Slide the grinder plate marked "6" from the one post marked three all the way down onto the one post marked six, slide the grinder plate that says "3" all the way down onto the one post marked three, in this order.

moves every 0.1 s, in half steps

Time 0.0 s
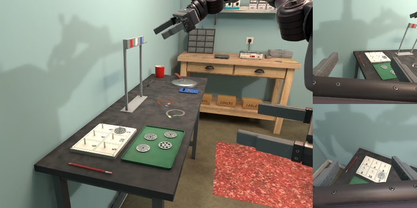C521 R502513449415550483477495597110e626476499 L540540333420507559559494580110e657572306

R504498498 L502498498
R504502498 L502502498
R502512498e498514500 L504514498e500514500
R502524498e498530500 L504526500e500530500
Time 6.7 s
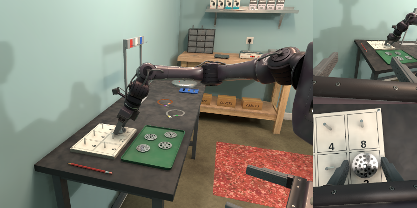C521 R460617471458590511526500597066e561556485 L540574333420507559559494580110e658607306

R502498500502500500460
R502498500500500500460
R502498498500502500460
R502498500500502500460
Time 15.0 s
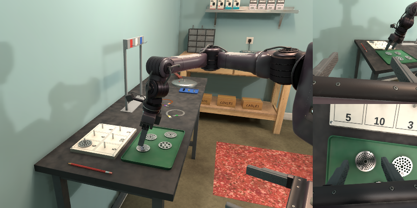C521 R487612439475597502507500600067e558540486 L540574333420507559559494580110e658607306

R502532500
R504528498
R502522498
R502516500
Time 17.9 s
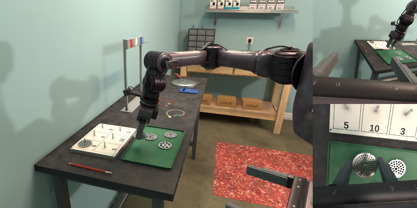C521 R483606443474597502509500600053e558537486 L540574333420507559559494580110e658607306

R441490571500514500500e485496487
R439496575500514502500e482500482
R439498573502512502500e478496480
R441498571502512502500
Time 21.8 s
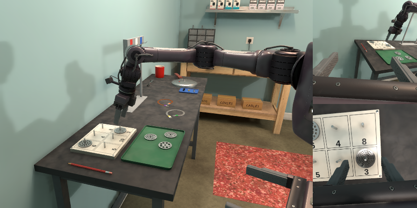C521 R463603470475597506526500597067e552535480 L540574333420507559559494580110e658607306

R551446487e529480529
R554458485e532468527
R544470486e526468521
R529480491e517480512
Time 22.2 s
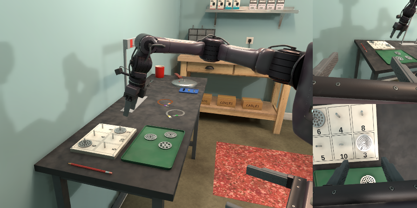C521 R473594467475596507526500597067e559529487 L540574333420507559559494580110e658607306

R515490493
hold
hold
hold
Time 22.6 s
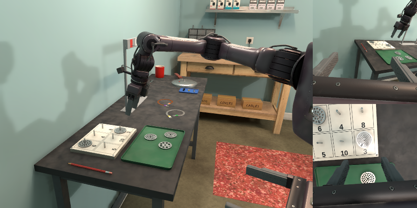C521 R475593467475597506526500597067e560528488 L540575333420507559559494580110e658607306

hold
hold
hold
hold
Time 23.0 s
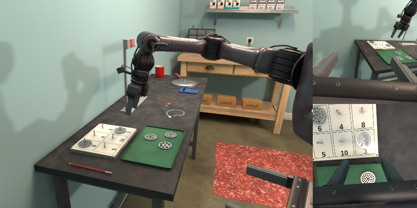C521 R475593467475597506526500597067e560528488 L540574333420507559559494580110e658607306

hold
hold
hold
hold
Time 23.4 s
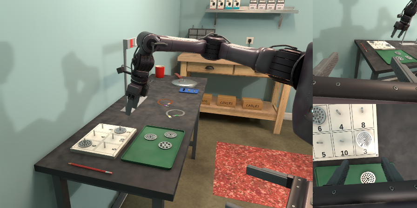C521 R475593467475597506526500597067e560528488 L540574333420507559559494580110e658607306

done
